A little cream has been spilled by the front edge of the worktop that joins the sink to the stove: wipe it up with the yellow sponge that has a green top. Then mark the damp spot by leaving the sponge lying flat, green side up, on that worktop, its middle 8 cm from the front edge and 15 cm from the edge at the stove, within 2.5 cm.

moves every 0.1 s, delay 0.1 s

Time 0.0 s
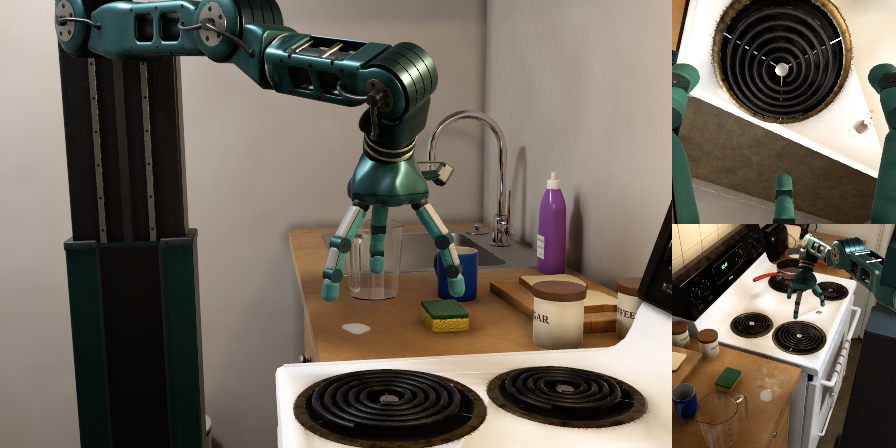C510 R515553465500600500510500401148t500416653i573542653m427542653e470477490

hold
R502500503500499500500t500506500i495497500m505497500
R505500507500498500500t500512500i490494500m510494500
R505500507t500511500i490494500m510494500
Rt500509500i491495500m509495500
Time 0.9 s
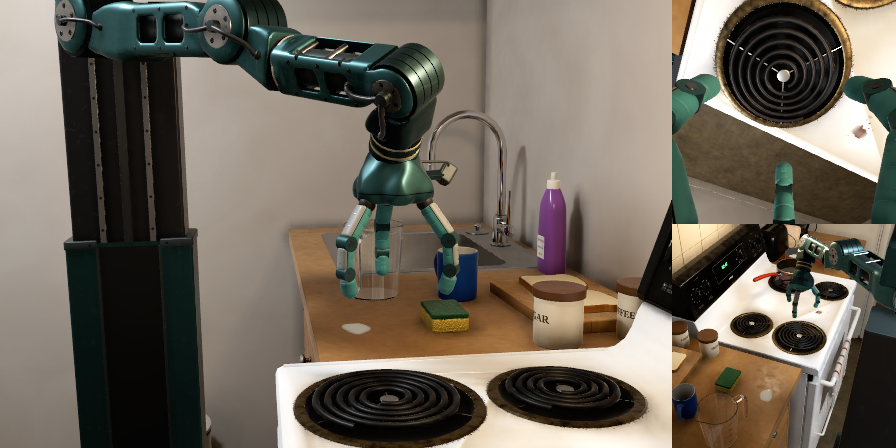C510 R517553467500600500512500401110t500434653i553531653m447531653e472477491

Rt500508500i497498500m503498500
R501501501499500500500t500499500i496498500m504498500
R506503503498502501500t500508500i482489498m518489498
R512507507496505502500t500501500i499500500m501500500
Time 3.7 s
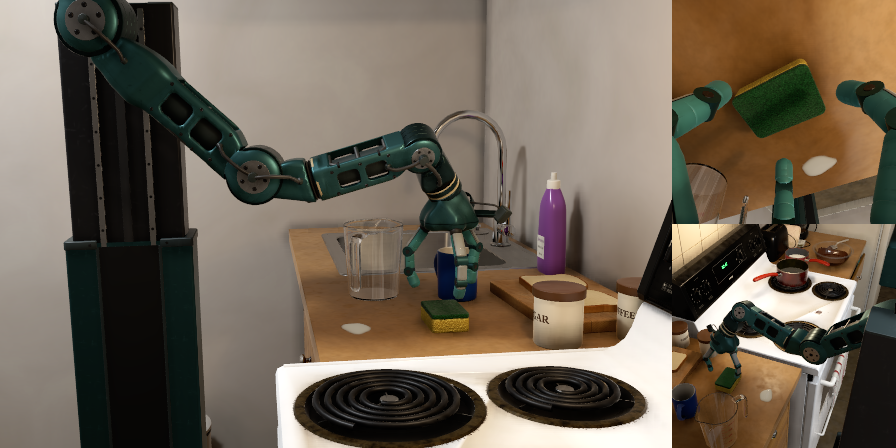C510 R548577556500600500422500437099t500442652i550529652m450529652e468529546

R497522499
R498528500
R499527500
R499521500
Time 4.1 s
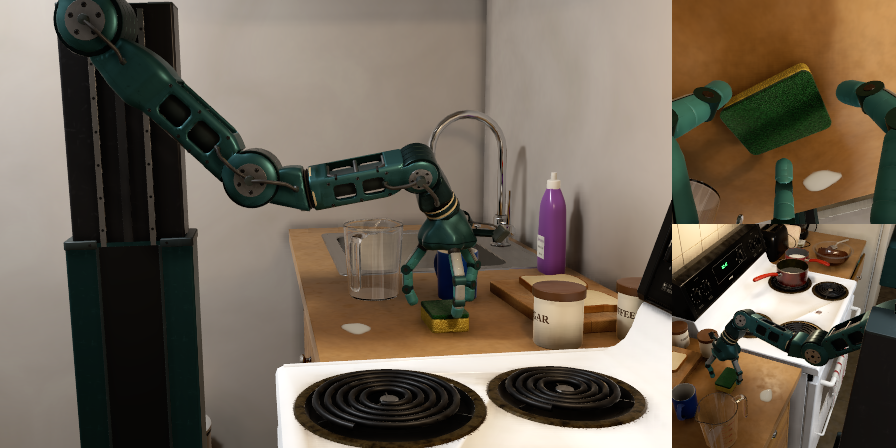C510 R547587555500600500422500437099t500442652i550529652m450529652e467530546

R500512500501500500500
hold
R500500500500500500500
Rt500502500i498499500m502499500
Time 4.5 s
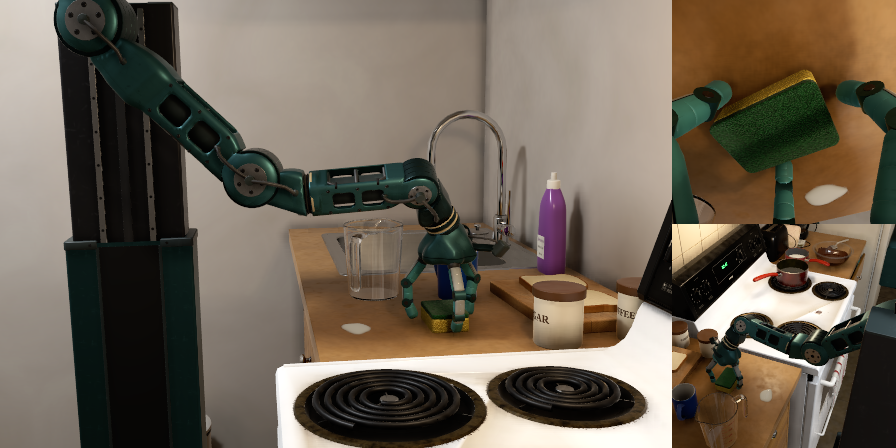C510 R547591555500600501422500437099t500442652i550529652m450529652e467530546

Rt500508500i494496500m506496500
R500500500t500512500i490494500m510494500
Rt500512500i490494500m510494500
Rt500511500i490494500m510494500
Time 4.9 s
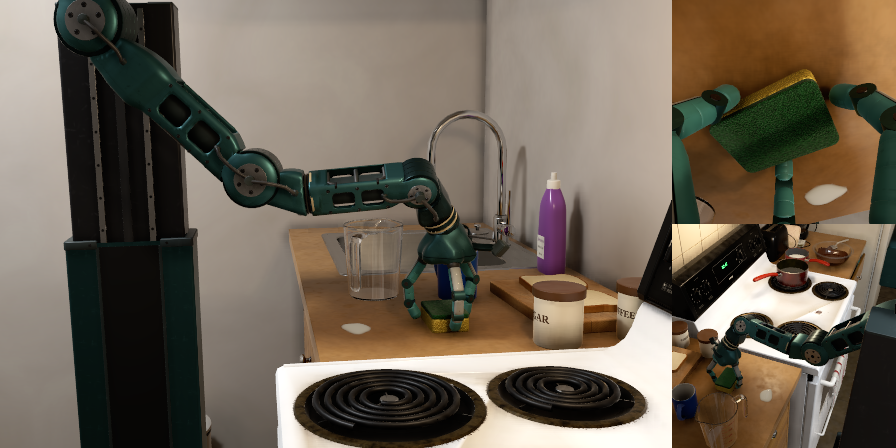C510 R547591555500600500422500437079t500453652i542524652m458524652e467530546

Rt500503500i496498500m504498500
Rt500506499i491495498m509495498
Rt500508499i490494498m510494498
hold
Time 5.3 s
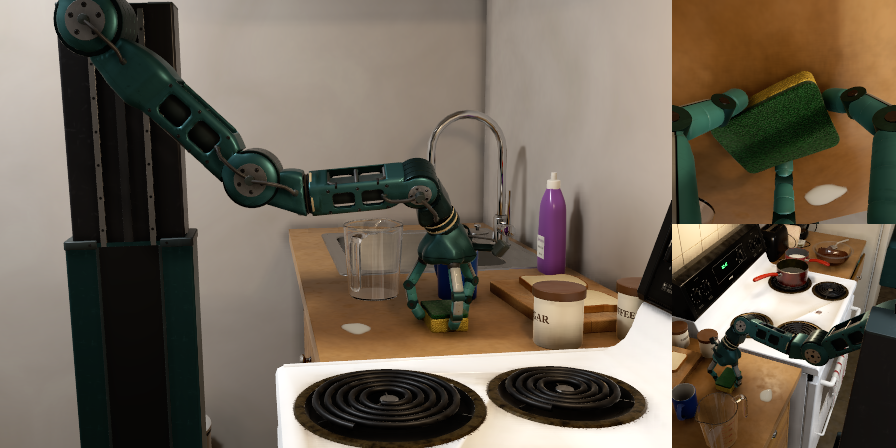C510 R547591555500600500422500437067t500458652i536521652m464521652e467530546

Rt500507499i492495499m509495499
Rt500507499i492495499m509495499
hold
Rt500505499i494497499m505497499
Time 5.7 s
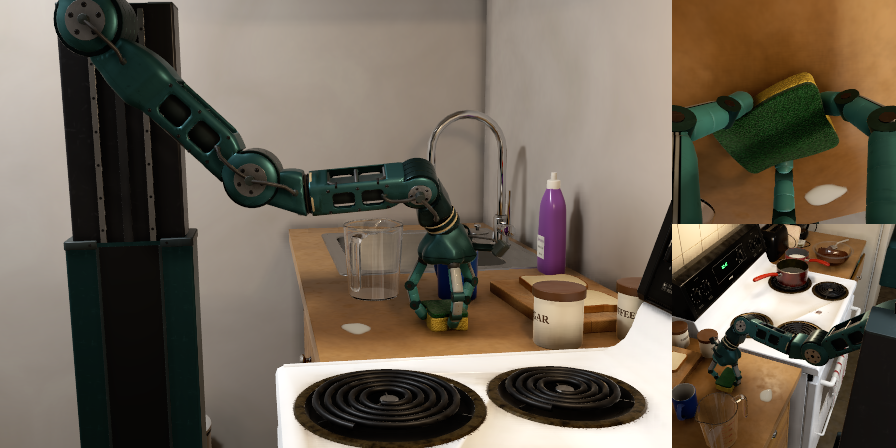C510 R547591555500600500422500437059t500462652i533519652m468519652e467530546

Rt500503499i496498499m503498499
R499495500t500503500i497499500
R496490499t500502500i498499500m502499500
R489485498i498499500
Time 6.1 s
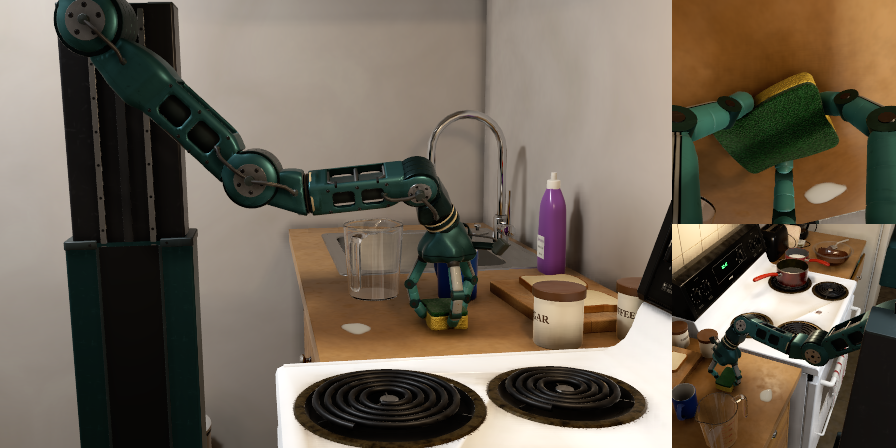C510 R546589555500600500422500437061t500461653i534519653m466519652e466531546

R480482498m502499500
R468486497t500502499i498499499
R456495495
R449501494
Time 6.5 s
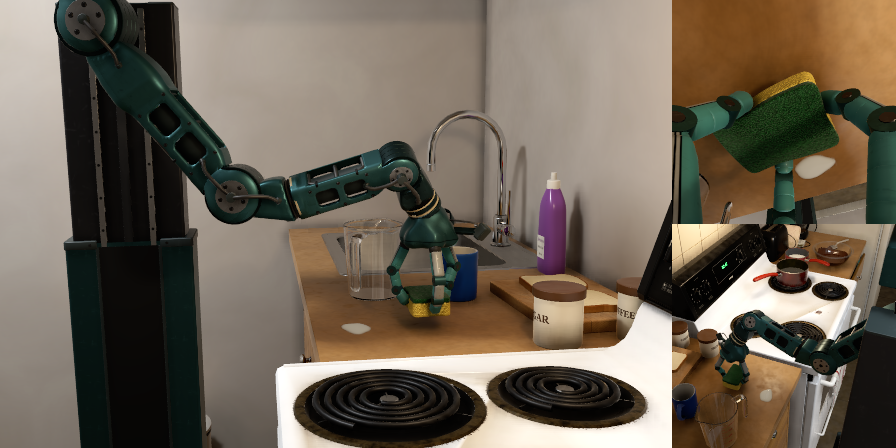C510 R534584554500600500422500437064t500460652i535520653m465520653e455540545

R447503493t500503500
R452503494t500505500i494497499m506497499
R459503495t500506499i493496499m507496498
R471503497t500505499i494496499m506497499
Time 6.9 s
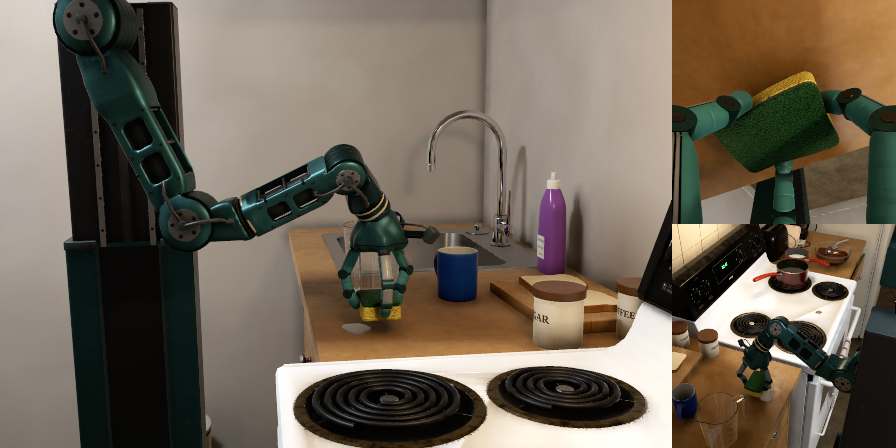C510 R514585552500600500422501437063t500461653i535520652m465520653e438549545

R481502498t500503499i496497499m504497499
R490501498
Ri497498500m503498500
R500500500t500502500
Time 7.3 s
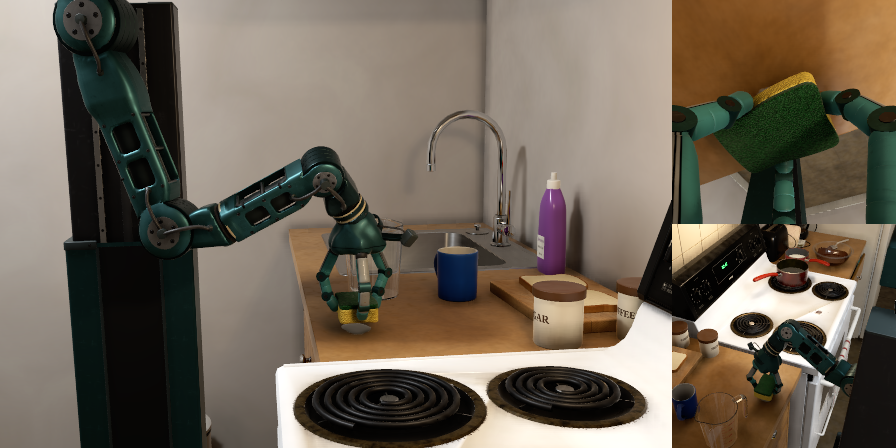C510 R508585551500600500422500437063t500461653i534520653m465520653e433550545

Ri498499500
Rm503498499
R500506500
R500513500
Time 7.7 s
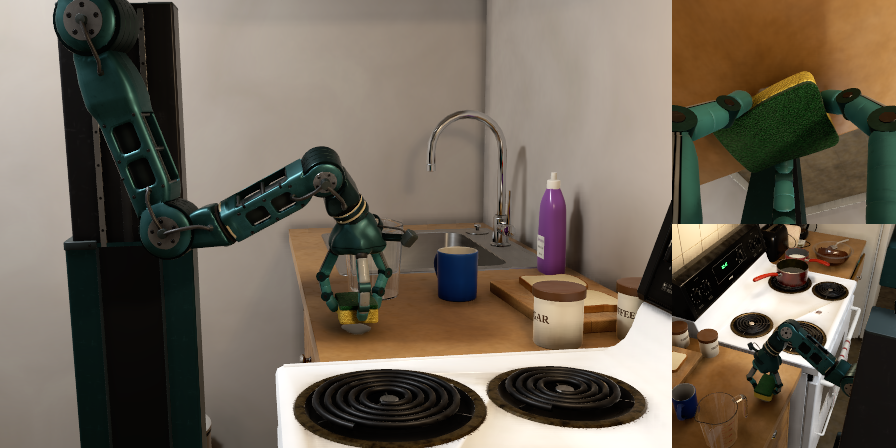C510 R509586551500600500422500437065t500460653i535520653m465520653e433550545

R501516502
R503514503
R505510497
R507504488
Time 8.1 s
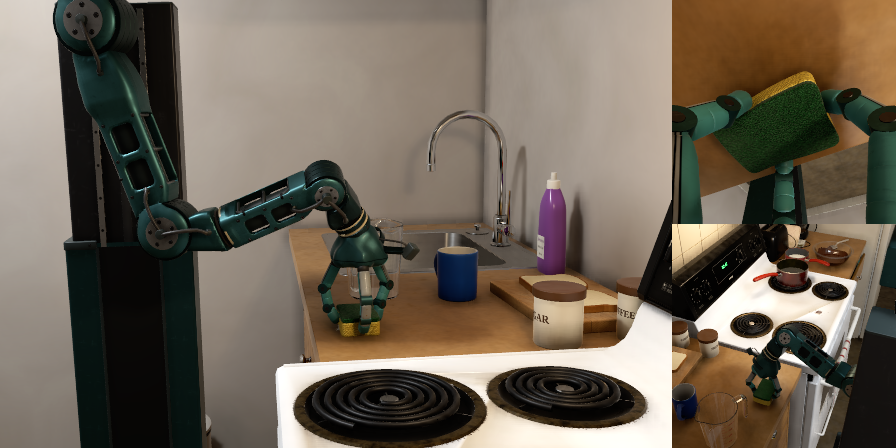C510 R510592552500600500422500437065t500460653i535520653m464521653e432550545

R501501485
R491501488
R485501500
R485501514
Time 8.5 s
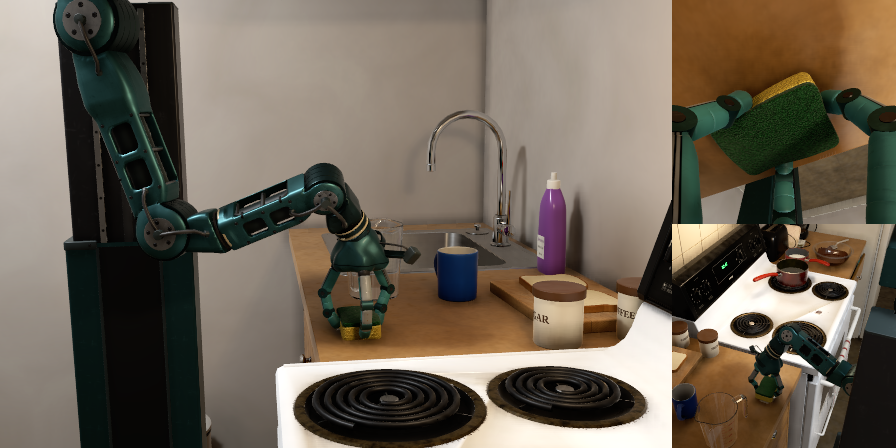C510 R508592548500600500422500437065t500460653i535520653m464521653e430551544

R493501523
R503501525
R512501514500500500500
R517501498
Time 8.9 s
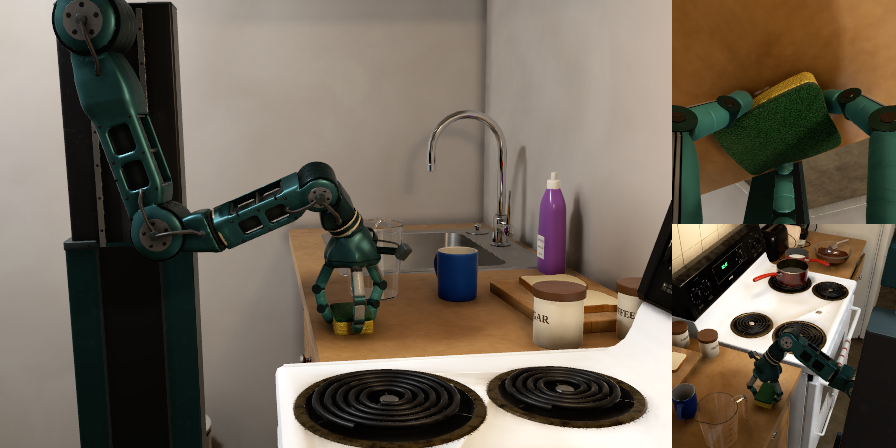C510 R507592556500600500422500437065t500461653i536521653m464520653e429551546

R514500484
R507500476
R500500475
R496499479
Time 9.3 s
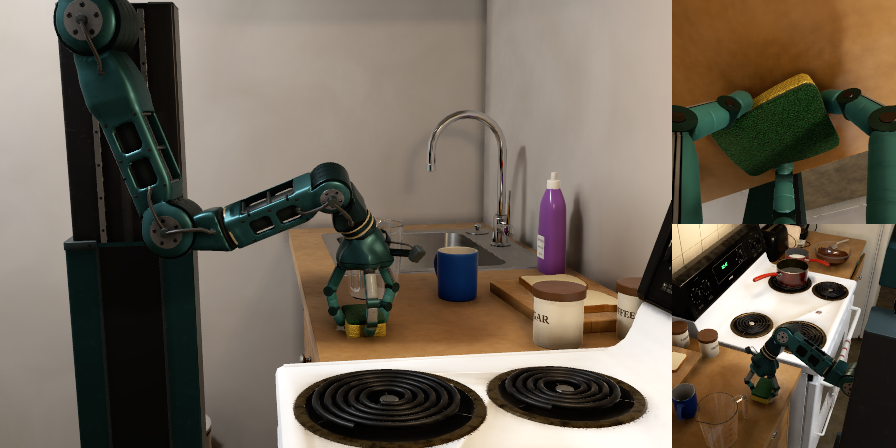C510 R512592548500600500422500437065t500461653i535520653m464521653e434550544

R495499487
hold
hold
hold
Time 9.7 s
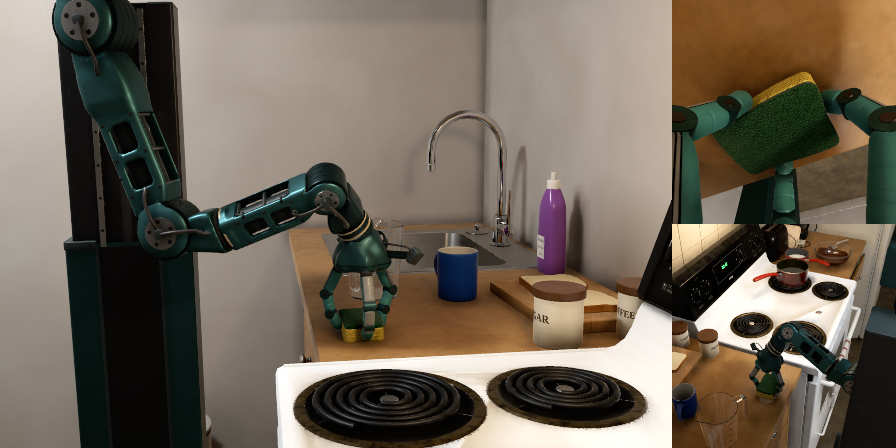C510 R510591545500600500422500437065t500460653i535520653m464521653e433550543

Rt500501500i498499500m502499500
Rt500495500i503502500m497502500
Rt500487500i510506500m490506500
Rt500484499i513507499m487507499
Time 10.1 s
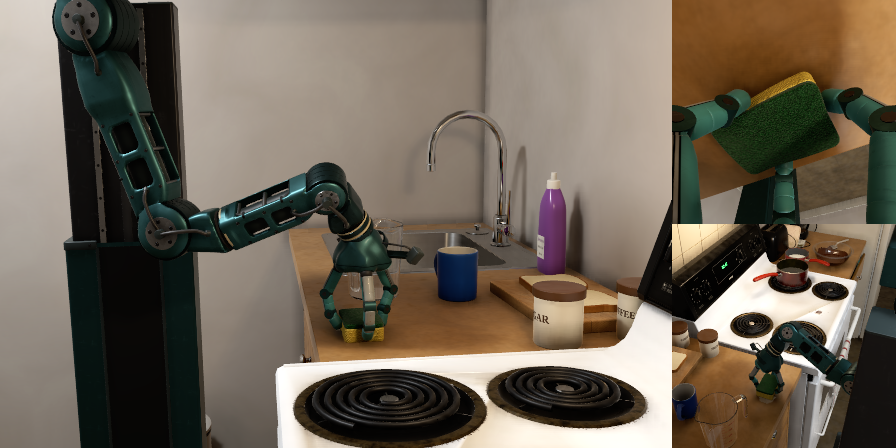C510 R510591545500600500422500437071t500457653i538522653m462522653e433550543

Rt500487499i512507499m489506499
Ri506504500m494504500
Rt500498500
hold
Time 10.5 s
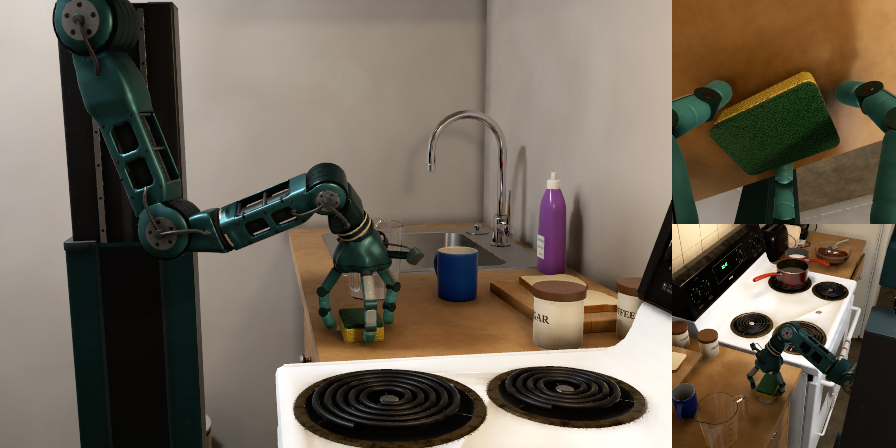C510 R510592545500600500422500437099t500442652i550529653m450529652e433550543

R500497500
R500491500
R500480500
R500466500
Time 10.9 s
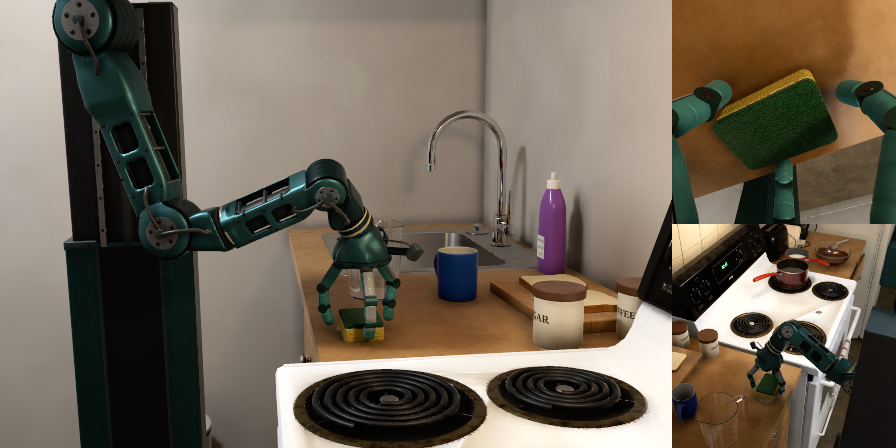C510 R510589545500600500422500437099t500442652i550529653m450529653e434550543

R500456500
R500452500
R500457500
R500468500499500501500
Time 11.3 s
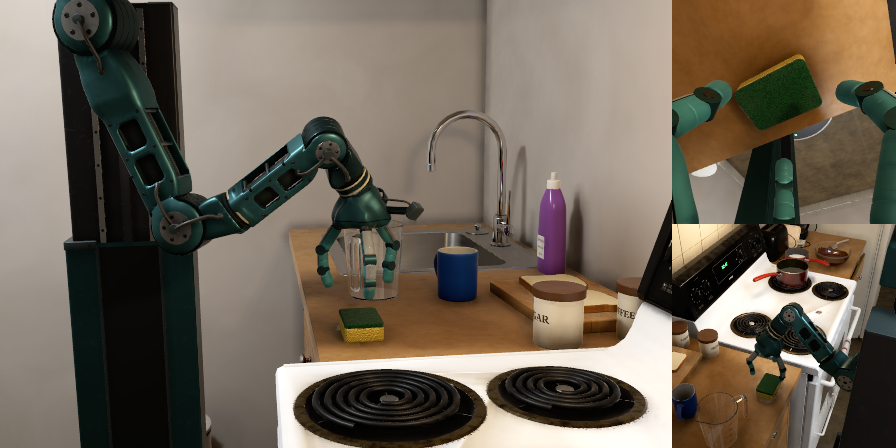C510 R510571545501600500422501437099t500442652i550529653m450529653e439548542

R500481501
R500491501
hold
hold
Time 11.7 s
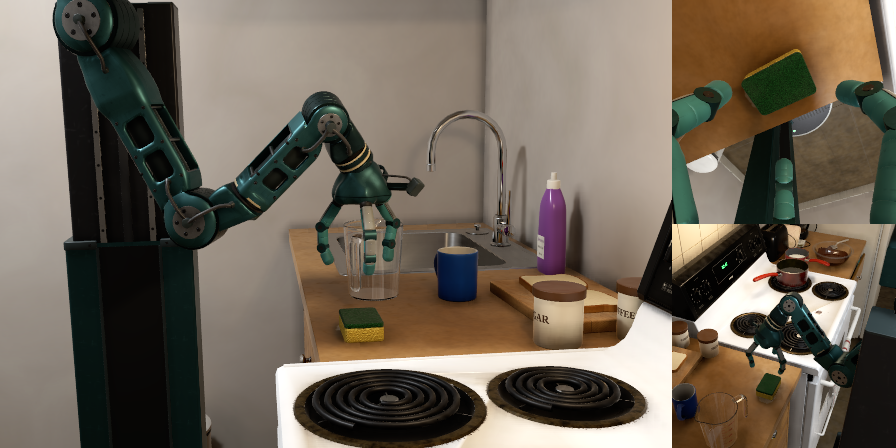C510 R510564545500600499422499437099t500442652i550529653m450529653e444546542

hold
hold
hold
hold
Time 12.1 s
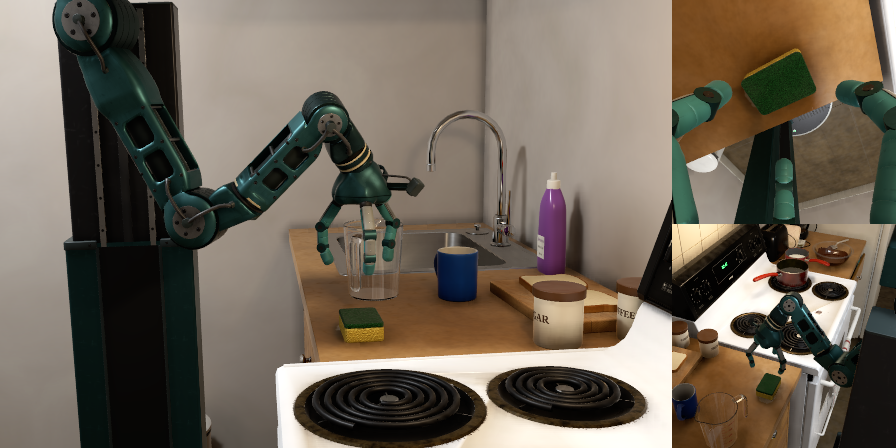C510 R510564545500600499422499437099t500442652i550529653m450529653e444546542

hold
hold
hold
hold
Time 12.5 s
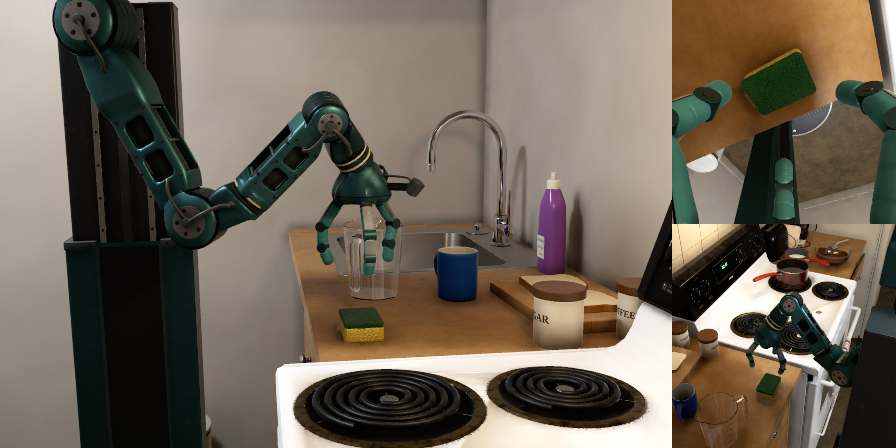C510 R510564545500600499422499437099t500442652i550529653m450529653e444546542

hold
hold
hold
hold
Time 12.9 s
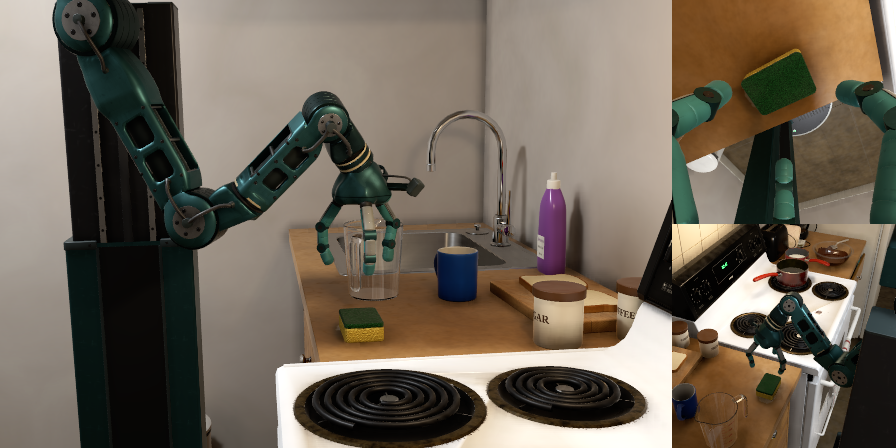C510 R510564545500600499422499437099t500442652i550529653m450529653e444546542

hold
hold
hold
hold
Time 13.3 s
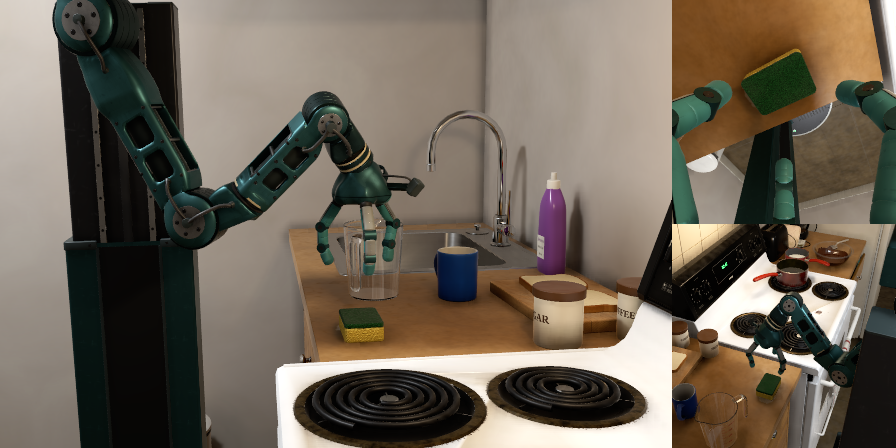C510 R510564545500600499422499437099t500442652i550529653m450529653e444546542

done
